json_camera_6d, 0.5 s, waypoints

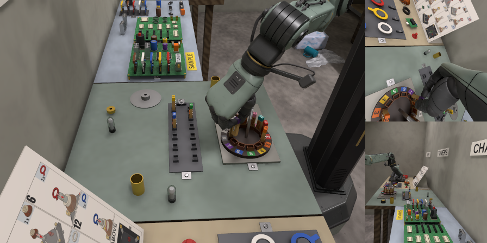R 118 1 712, 9 44 89, -84 52 -17, 0, tips 26 28 150, 26 50 138, 7 43 87, -13 42 77. Camera 572, 1 -75 -66
{"arm": {"position": [0.118, 0.001, 0.712], "rotation": [0.536, 0.733, -0.419, -0.839, 0.518, -0.168], "gripper": 0.000, "thumb": [0.026, 0.028, 0.150], "index": [0.026, 0.050, 0.138], "middle": [0.007, 0.043, 0.087], "ring": [-0.013, 0.042, 0.077]}}

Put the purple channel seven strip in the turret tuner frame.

{"arm": {"position": [0.120, 0.007, 0.720], "rotation": [0.485, 0.759, -0.434, -0.867, 0.482, -0.125], "gripper": 0.000, "thumb": [0.026, 0.035, 0.148], "index": [0.026, 0.045, 0.135], "middle": [0.007, 0.043, 0.087], "ring": [-0.013, 0.041, 0.077]}}
